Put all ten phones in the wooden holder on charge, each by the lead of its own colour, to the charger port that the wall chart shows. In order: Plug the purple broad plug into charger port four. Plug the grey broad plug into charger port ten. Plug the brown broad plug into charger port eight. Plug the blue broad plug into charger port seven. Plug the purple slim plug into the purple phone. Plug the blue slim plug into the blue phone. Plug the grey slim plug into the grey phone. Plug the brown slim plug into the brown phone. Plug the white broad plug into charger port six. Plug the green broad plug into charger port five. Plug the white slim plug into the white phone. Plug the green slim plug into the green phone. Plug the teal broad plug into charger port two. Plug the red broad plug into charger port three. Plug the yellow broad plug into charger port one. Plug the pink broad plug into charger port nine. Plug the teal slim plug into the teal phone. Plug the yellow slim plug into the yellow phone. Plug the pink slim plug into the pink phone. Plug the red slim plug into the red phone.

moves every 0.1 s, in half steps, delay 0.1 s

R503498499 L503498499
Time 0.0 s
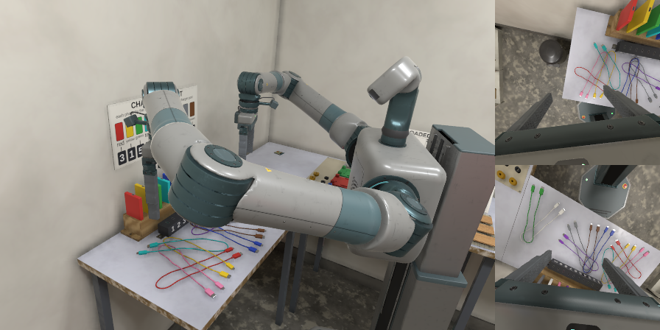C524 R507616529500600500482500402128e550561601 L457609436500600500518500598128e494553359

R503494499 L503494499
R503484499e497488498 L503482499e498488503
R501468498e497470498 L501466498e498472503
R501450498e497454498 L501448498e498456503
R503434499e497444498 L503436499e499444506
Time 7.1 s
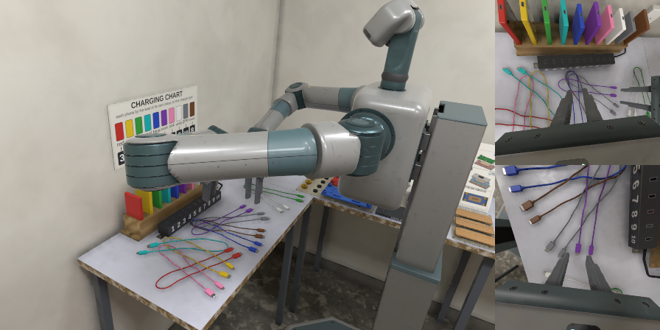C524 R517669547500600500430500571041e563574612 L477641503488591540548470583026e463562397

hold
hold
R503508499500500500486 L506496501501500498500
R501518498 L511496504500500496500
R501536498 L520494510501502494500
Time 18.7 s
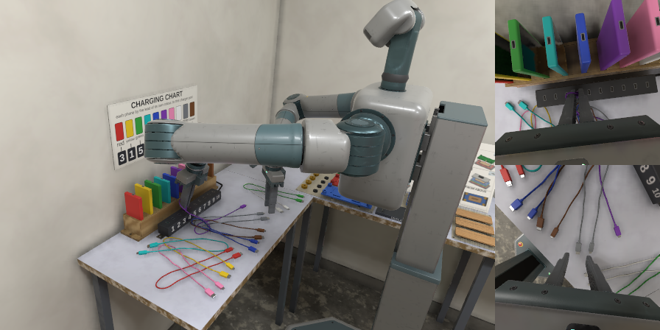C524 R533668531500600500477500597042e561585609 L452665523475596514550500587007e460567436

L503526499
L503518499
L503508499
L503496499
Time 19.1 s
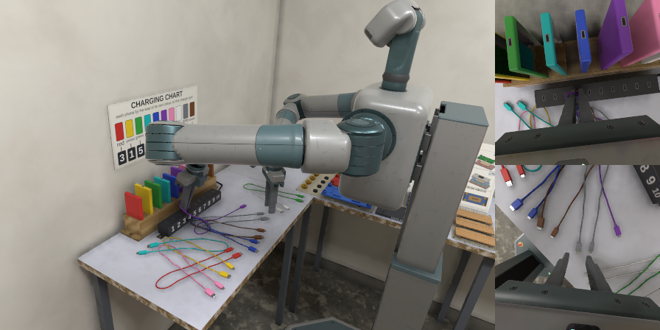C524 R533668531500600500477500597042e561585609 L452666523475596514549500587007e460568436

L503494499
hold
hold
hold
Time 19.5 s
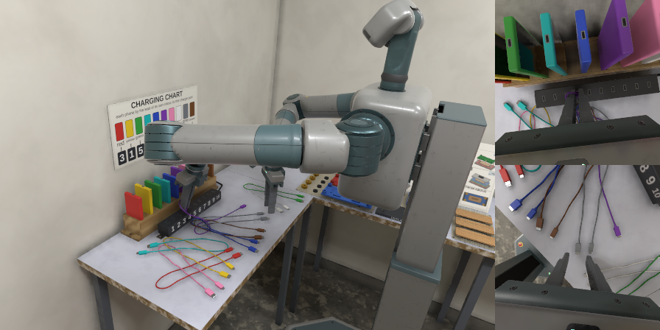C524 R533668531500600500477500597042e561585609 L452666523476596513550500587007e460568436

hold
hold
L504490500
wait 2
R504508498500498500486 L504490500500500500511
R502518497500496500500e499508497 L504488500
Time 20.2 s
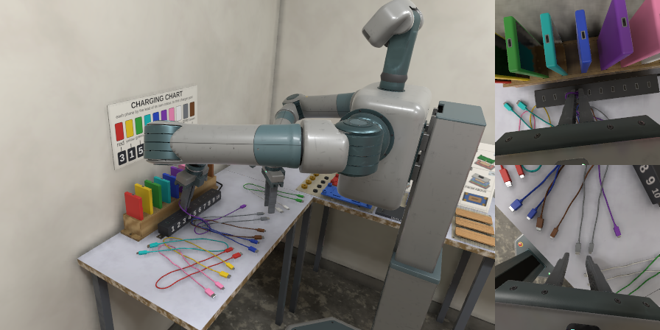C524 R533668531500600500477500597042e561585609 L452666523476596513550500587007e460568436

R501536498499492502500e502514497 L507480497
R498550499499492502500 L509474493
R498552499499492502500 L516452489
R499544497 L526430483
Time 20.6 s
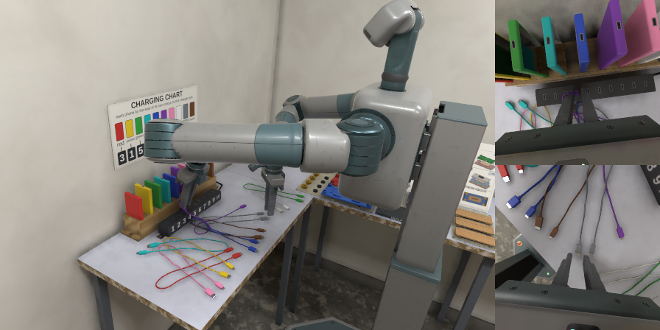C524 R533674531500600500473500596028e562588608 L453663523476596514550500587018e460565435

R501528498 L544408473
R501516498500498500500 L567400463500500500508
L586404461502500497500
R503502499500500500472 L597414463504502493500e501450468
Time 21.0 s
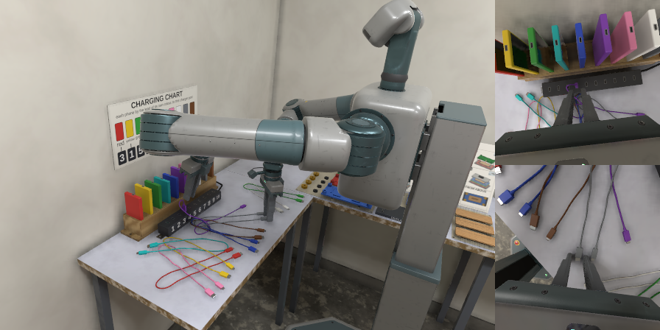C524 R532679531500600500472500596028e562591607 L458651520476596514550500587022e460559431

L602436482509502485500e500468472
R503496499 L602456501513504478500
R502486501 L601474519518504471500
R500472500 L599482529521506468500
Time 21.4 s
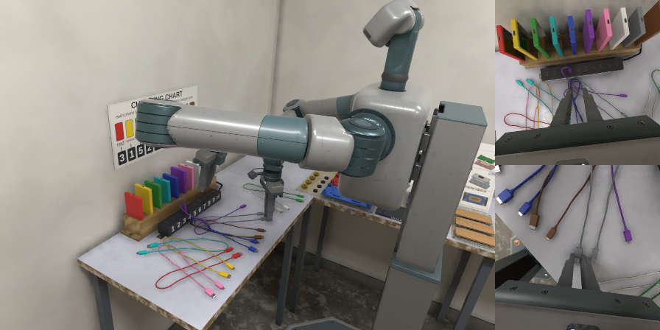C524 R533679531500600500472500596015e562591607 L473640516482597518550493586026e460552426

R492450505492496505500 L599486534522506467500
R485432510485490510500 L598486535524506468500
R469422521469482521500 L598486535523506465500
R453420532453474532500e629456592 L597486537525506466500
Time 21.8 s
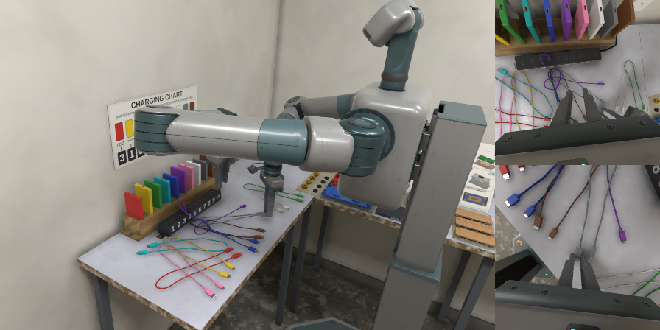C524 R531671532497600495469503595015e566585613 L490637521501595531550472582026e459558423

R439420543440466546500e669464599 L597484537525506466500
R431420549433462553500e680466589 L594484538524506468500e499540495
R430422551437466558500e664476568 L577488535519504472500
R432428548443472557500 L559494531515502479500
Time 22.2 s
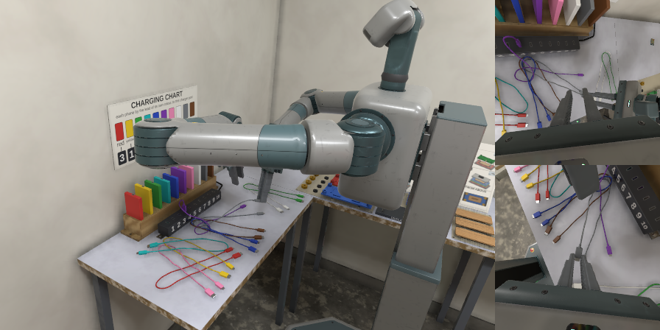C524 R524661536483593468452521585015e585581624 L503635527517589542546455577026e459563421

R436434543449476553500e613524526 L541502529512502484500
R436444536455480552500e590552510 L520514533509502489500
R440454527459484548500e562564498 L503524537507502492500
R452474511471490536500e531560491 L492528537
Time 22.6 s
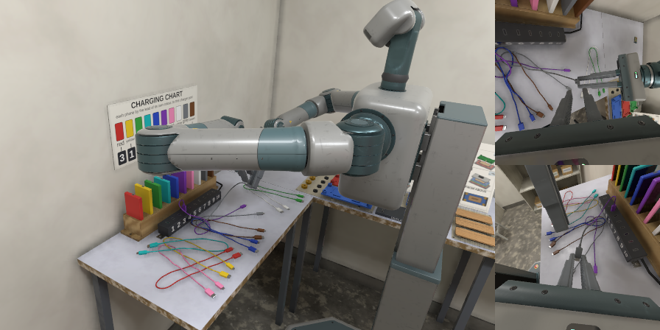C524 R513651543467572439433528569015e605582630 L511635532526584548542446573026e460568423

R464490497481494524500 L489526531
R480498490 L490518520
L494510510
hold
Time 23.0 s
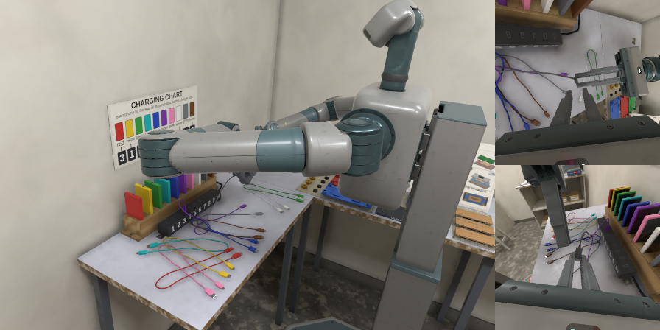C524 R507648545460557428426525562015e609590629 L509640538528583549541444572026e460571426

hold
hold
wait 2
R500500496 L499500497
L500502496
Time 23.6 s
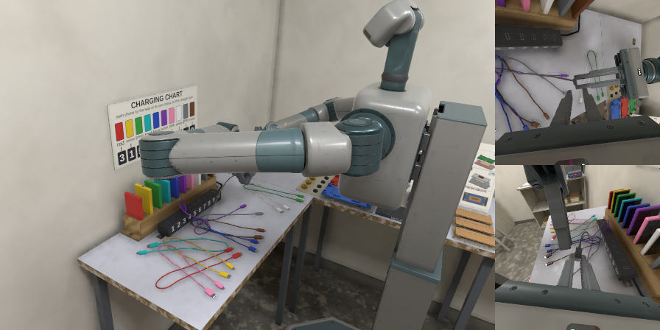C524 R506648544459556428425525562015e609590629 L509640538528583549542444571026e460572427

hold
hold
hold
L497500501
L494504506
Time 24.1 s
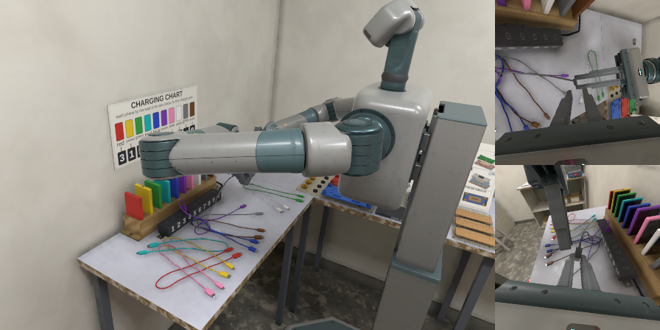C524 R506648544459556428425525562015e608591629 L509641538528583549542444571026e460572427

L487508513
L481514519
L479516523
L480514521
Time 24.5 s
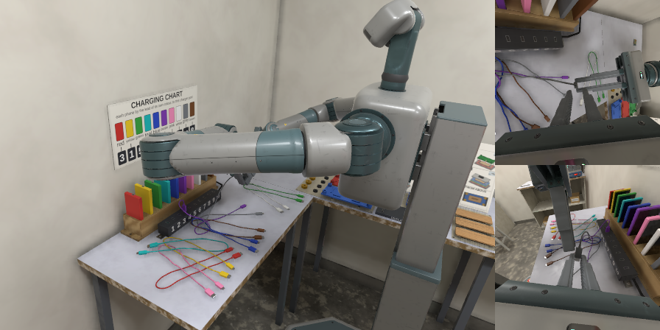C524 R506648544459556428425525562015e608591628 L507642540528583549542444571026e460573428

L485510517
L491506511
hold
L497500501
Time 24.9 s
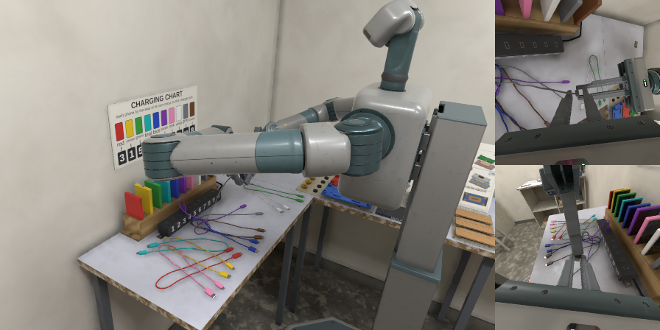C524 R506648544459556428425525562015e608590628 L504644543528583549541444571026e460574430

hold
L501498498500500500474
L501498498
hold
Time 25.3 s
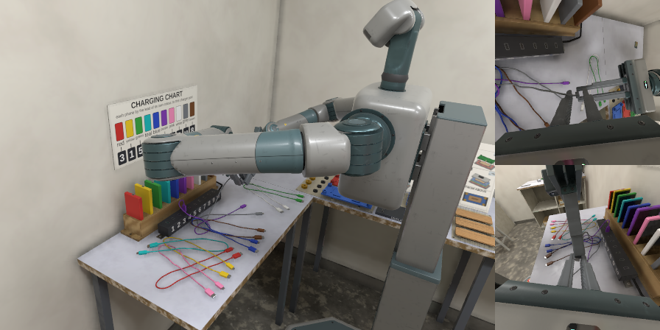C524 R506648544459556428425525562015e608591629 L504645543528583549541444571010e460574430

hold
hold
hold
R500498496502500501515
hold
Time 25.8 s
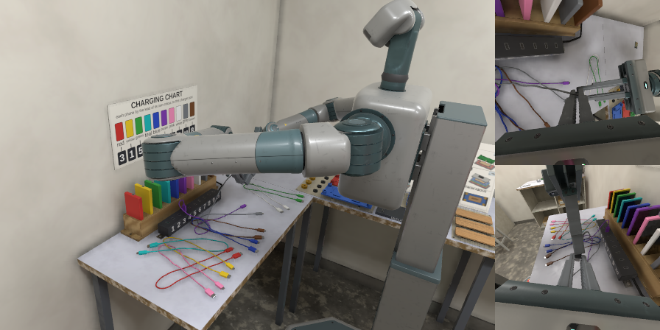C524 R506648544459556428426525562015e609591629 L504645544528583549541444572007e460574430

hold
hold
R507494504
R517490518
R538486534505504491500 L497500501498498503500
